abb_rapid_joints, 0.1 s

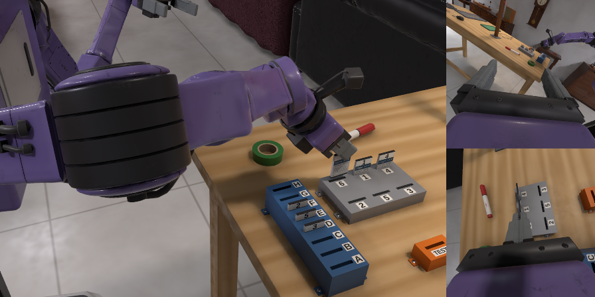R joints 117 33 55 101 -104 -47 -94, 642 -97 94, 68 19 -71, 21 -97 -6, 3. L joints 13 17 -122 107 42 143 -94, 410 437 166, 61 -79 -7, -76 -61 22, 94. Torso joints 661. Camera 330 -683 547, 14 80 -58, 99 -17 1
T_ROB_R: MoveAbsJ [116.9,33.5,55.1,101.0,-103.5,-47.2,-93.5], vmax, fine, tool0;
T_ROB_R: g_MoveTo 3.3;
T_ROB_L: MoveAbsJ [12.8,17.1,-122.1,107.1,42.5,143.4,-94.3], vmax, fine, tool0;
T_ROB_L: g_MoveTo 94.0;
Set_torso [661.0];

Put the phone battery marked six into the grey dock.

T_ROB_R: MoveAbsJ [116.7,33.4,55.1,101.0,-103.9,-47.1,-93.3], vmax, fine, tool0;
T_ROB_R: g_MoveTo 0.3;
